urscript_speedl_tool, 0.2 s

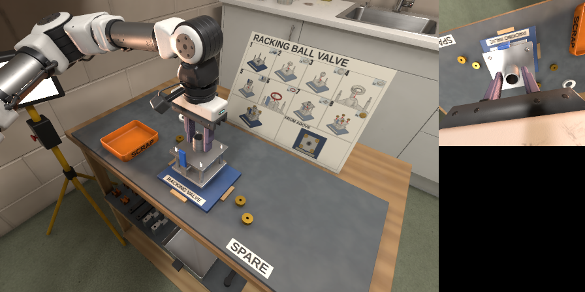R -30 360 396, -1 100 0, -80 0 60, 40. Camera 504, 3 69 73, 100 -5 0

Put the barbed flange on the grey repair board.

speedl(in_tool([0.000, 0.000, 0.000, 0.00, 0.00, 0.00]), a=5)
rq_move(255)
